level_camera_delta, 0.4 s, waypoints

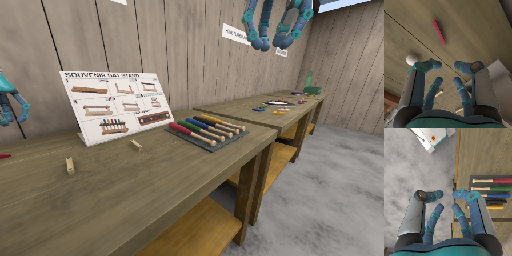R 136 -58 270, 1 100 2, 4 -2 100, 28, tips 0 -21 123, 20 0 123, 0 20 123, -21 0 123. L -533 114 377, -1 100 0, -67 -1 74, 35, tips 0 24 123, 24 0 123, 0 -24 123, -24 0 123. Base. Head 13 20. Camera 231, 0 34 94, 100 0 0

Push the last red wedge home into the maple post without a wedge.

R500500500500500500499t500500500i500500500m500500500r500500500 L408542464500456500501t500500500i500500500m500500500r499500500 B500500500
